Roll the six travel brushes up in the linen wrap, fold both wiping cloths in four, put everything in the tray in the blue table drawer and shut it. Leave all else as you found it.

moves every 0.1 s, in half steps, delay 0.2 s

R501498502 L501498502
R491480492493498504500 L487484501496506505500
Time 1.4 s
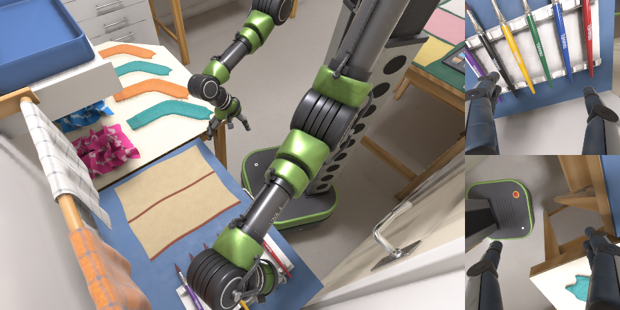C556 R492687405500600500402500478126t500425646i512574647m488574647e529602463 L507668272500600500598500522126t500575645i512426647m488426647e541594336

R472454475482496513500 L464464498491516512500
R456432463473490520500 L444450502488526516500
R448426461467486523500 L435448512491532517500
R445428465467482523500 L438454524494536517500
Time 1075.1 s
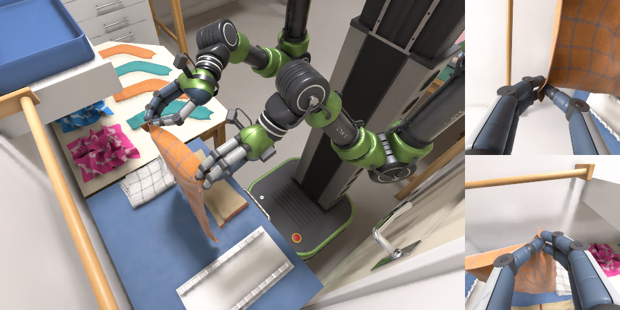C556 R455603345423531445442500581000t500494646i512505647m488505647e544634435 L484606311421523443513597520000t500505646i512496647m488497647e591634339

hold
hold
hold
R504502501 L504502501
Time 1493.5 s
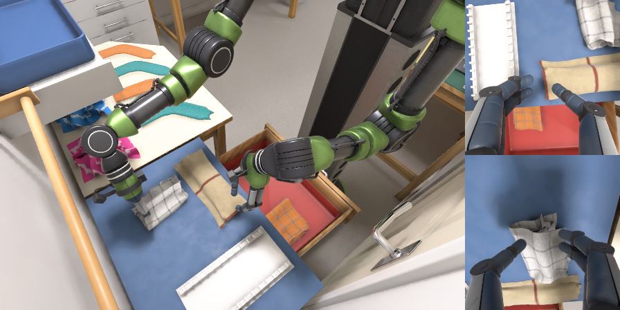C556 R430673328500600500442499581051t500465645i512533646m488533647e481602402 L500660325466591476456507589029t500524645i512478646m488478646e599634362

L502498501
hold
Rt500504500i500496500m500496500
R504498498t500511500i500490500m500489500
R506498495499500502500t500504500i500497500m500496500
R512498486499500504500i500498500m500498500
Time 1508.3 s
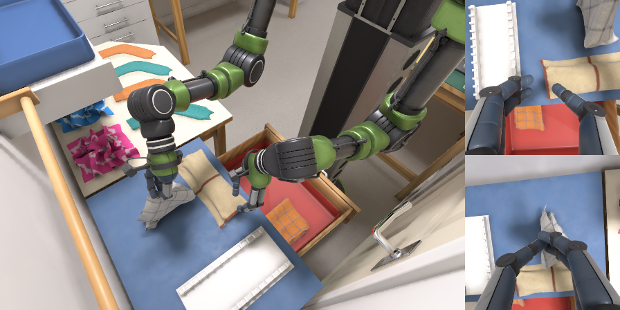C556 R449649324472594480442500581000t500498644i512502646m488509646e505622415 L501659325466591476456507589029t500524645i512478646m488478646e599634363

hold
hold
R500500503
hold
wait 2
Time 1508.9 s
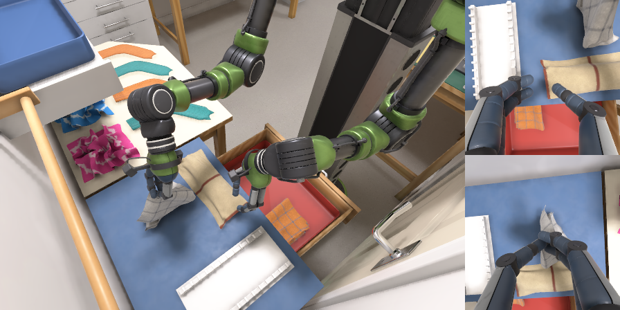C556 R449649324472594480442500581000t500498644i512502646m488509646e505623415 L501659325466591476456507589029t500524645i512478646m488478646e599634363

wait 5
R500496500 L502498501
R500490500e498492499 L502492501e500492500
R502480501e498480499 L502480501e500480500
R500466503e500466500 L502466501e500466500
R502454504e500456500 L500454503e498456499
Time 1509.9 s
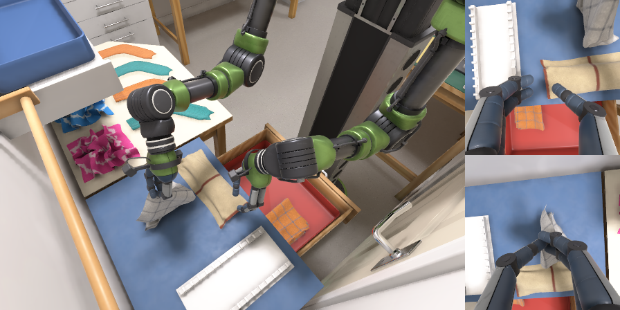C556 R449649324472594480442500581000t500498644i512502646m488509646e505622415 L501659325466591476456507589029t500524645i512478646m488478646e599634363

R500444503e498450499 L500444503e497452498
R502436501e498448496 L500436503e495450497
R502440501e498448496 L502440501e497450498
R502446501e498448499 L502446501e498450499
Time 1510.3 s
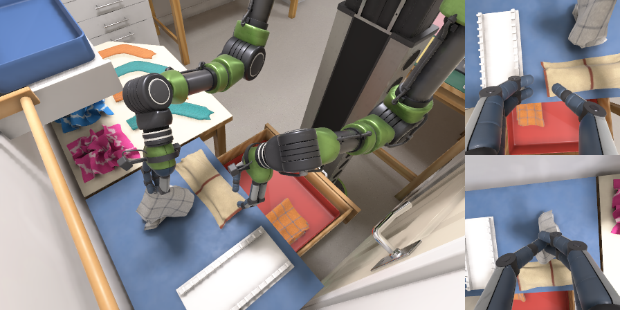C556 R449641324472594480442500581000t500498644i512502646m488509646e505615415 L501652325466591476456507589029t500524645i512478646m488478646e599627363

R502450501e500450500 L502450501e500450500
R502448501e498450499 L502448501e498450499
R502450501e498450499 L502450501e498450499
R502450501e498450499 L502450501e498450499
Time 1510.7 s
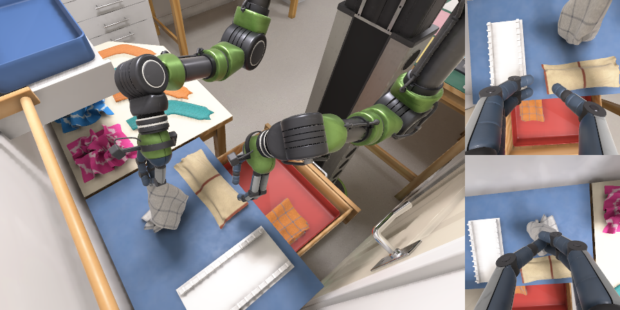C556 R449631324472594480442500581000t500498644i512502646m488509646e504606415 L501641325466591476456507589029t500524645i512478646m488478646e599618362

R500450503e498450499 L502450501e498450499
R500448503e498450499 L500448503e498450499
R500448503e498450499 L500448503e498450499
R502450501e500450500 L500450503e498450499
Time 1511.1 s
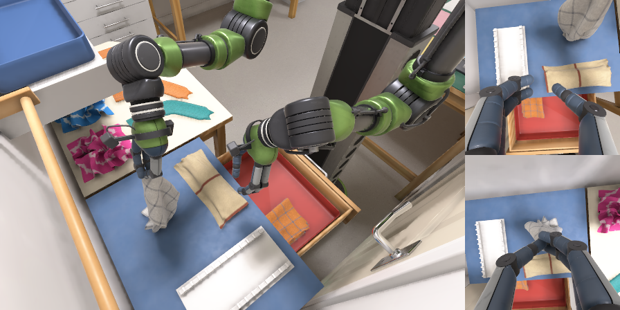C556 R449622324472594480442500581000t500498644i512502646m488509646e504597415 L501632325466591476456507589029t500524645i512478646m488478646e599609363

R502450501e500450500 L502450501e500450500
R502448501e498450499 L502450501e498450499
R502448501e498450499 L502450501e498450499
R502448501e498450499 L502450501e498450499
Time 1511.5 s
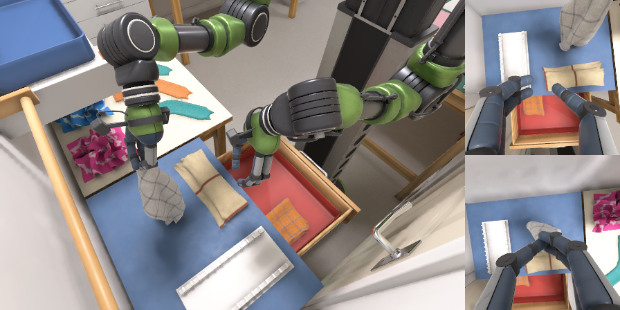C556 R449613324472594480442500581000t500498644i512502646m488509646e504588415 L501623325466591476456507589029t500524645i512478646m488478646e599600363

R503456502e500450500 L502456501e500450500
R502466504e500454503 L502466501e503452502
R502480504e500470503 L500478503e502468501
R500490503
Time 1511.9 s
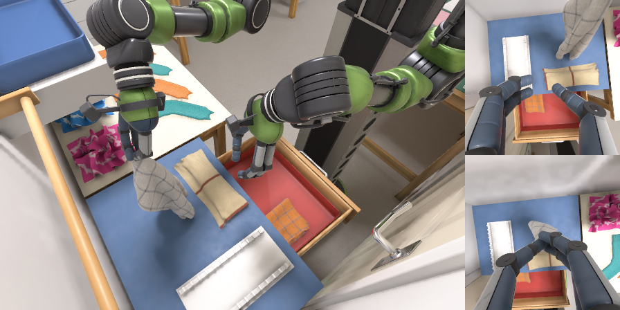C556 R449604324472594480442500581000t500498644i512502646m488509646e504579415 L501614324466591476456507589029t500524645i512478646m488478646e599591363

hold
L502498501
hold
hold
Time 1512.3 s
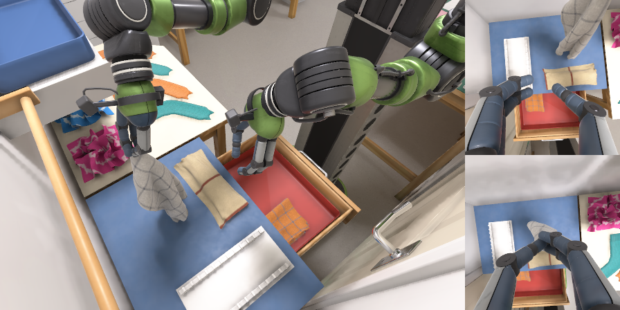C556 R449602324472594480442500581000t500498644i512502646m488509646e505575415 L501612325466591476456507589029t500524645i512478646m488478646e599586363

hold
hold
hold
hold
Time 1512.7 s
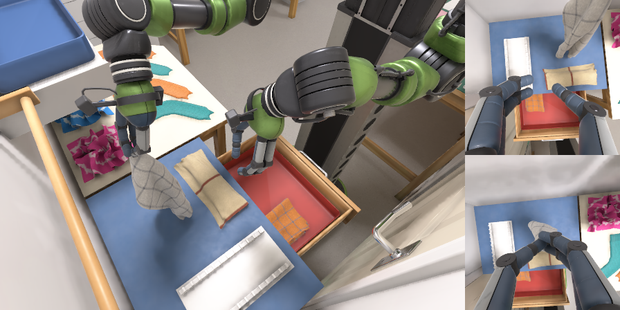C556 R449602324472594480442500581000t500498644i512502646m488509646e505575415 L501612324466591476456507589029t500524645i512478646m488478646e600587363

hold
hold
hold
hold
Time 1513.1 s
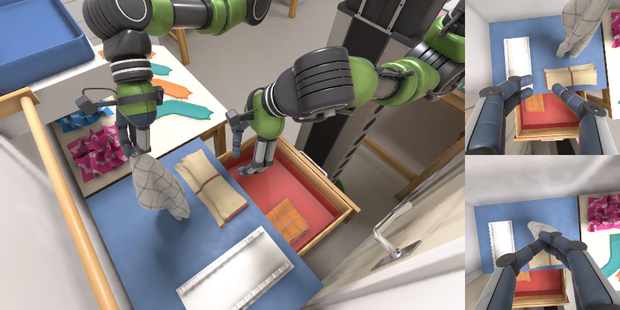C556 R449602324472594480442500581000t500498644i512502646m488509646e505575415 L501612325466591476456507589029t500524645i512478646m488478646e600587363

hold
hold
hold
hold
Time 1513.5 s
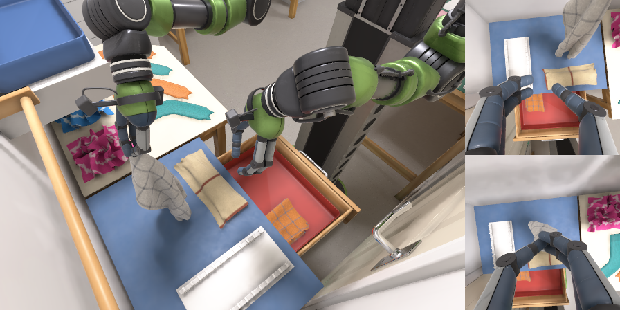C556 R449602324472594480442500581000t500498644i512502646m488509646e505575415 L501612325466591476456507589029t500524645i512478646m488478646e600587363

hold
hold
hold
hold
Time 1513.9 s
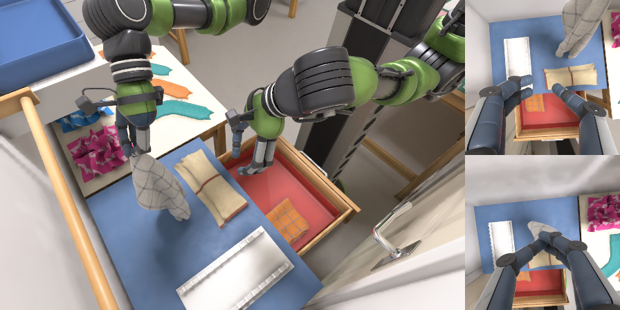C556 R449602324472594480442500581000t500498644i512502646m488509646e505575415 L501612325466591476456507589029t500524645i512478646m488478646e600587363

hold
hold
R503496502500496503500 L502498501499500502500
R504494505501492508500
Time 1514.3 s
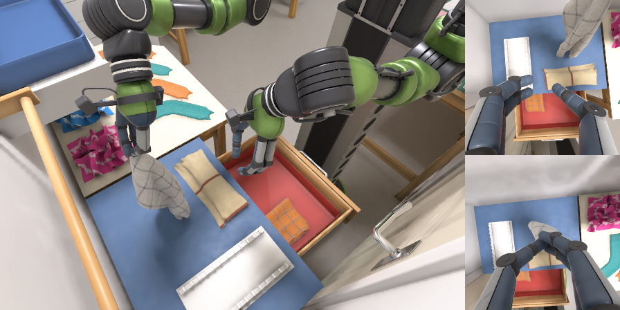C556 R449602324472594480442500581000t500498644i512502646m488509646e505575415 L501612325466591476456507589029t500524645i512478646m488478646e600587363

R504492508502484514500 L502500504499502504500
R504490508504476518500 L502500504500504507500
R506486509504472522500 L502500504499506509500
R505486511505470523500 L500500503499506509500
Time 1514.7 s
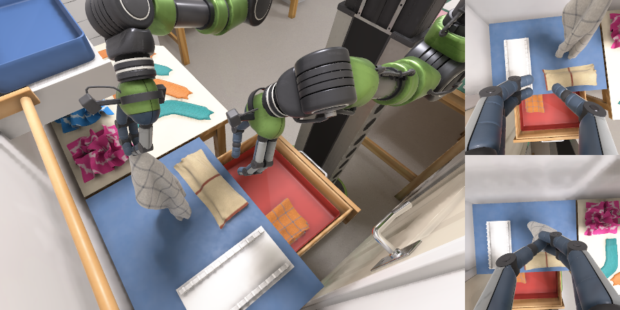C556 R449601325468593479437496577000t500498644i512502646m488509646e505575416 L501612325464590476456507590029t500524645i512478646m488478646e600587363

R506486512506468526500 L502500504497506508500
R505486511507468525500 L502500504497506508500
R505486511507468525500 L502500504499506509500
R505486511507468525500 L500500503499506509500
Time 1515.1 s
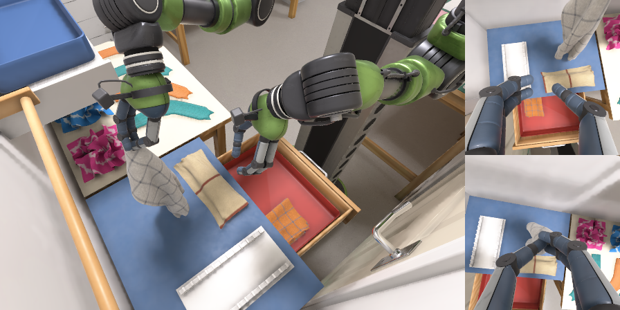C556 R449599326459588475424483563000t500498644i512502646m488509646e507576417 L501612325459588476459506591029t500524645i512478646m488478646e602586364

R505488511506468526500 L500500503500506507500
R504488512507468525500 L502500504498506506500
R504488512509468526500 L503500502497506508500
R504488512510470524500 L503500502497506508500
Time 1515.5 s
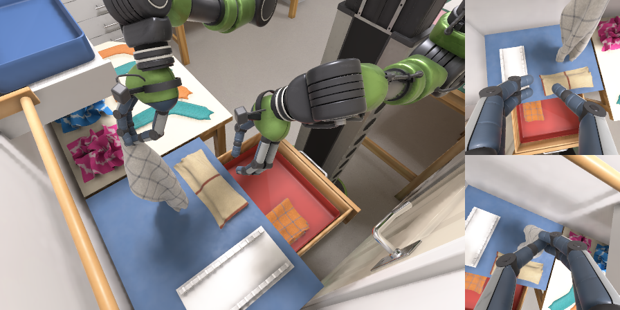C556 R450597328451582469417468546000t500498644i512502646m488509646e509578418 L501612325454586477463504593029t500524645i512478646m488478646e604586366

R505490511511470525500 L500500503499506509500
R505492511513470524500 L500500503499506509500
R503494510515470523500 L502500504499504509500
R502494511517470524500 L502500504499504509500
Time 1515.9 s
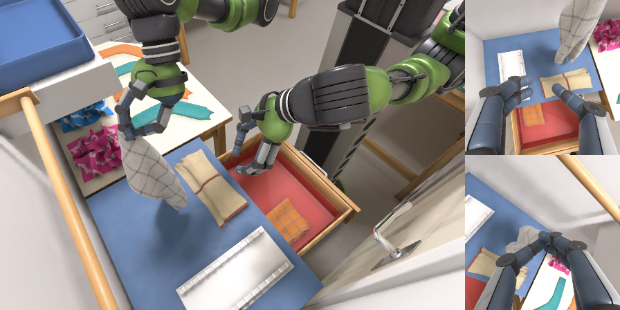C556 R450595330445575464416452527000t500498644i512502646m488509646e511579420 L501613325449583478466504594029t500524645i512478646m488478646e606586367

R502494511518472523500 L502500504499506509500
R502496511518472523500 L500500503497506508500
R501496508520472524500 L500500503497506508500
R501498508520472524500 L502502504498506506500
